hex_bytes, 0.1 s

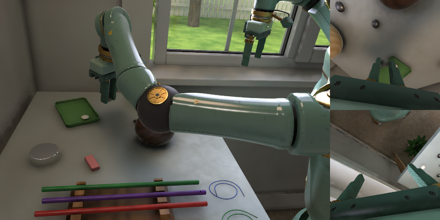R 312 262 888, 0 100 0, -59 0 -81, 110. L -133 361 719, -9 99 6, -57 0 -82, 21. Camera 437, 4 48 88, 100 -8 0

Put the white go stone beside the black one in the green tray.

8008008008008008000006E88318497FA7307E9DB9
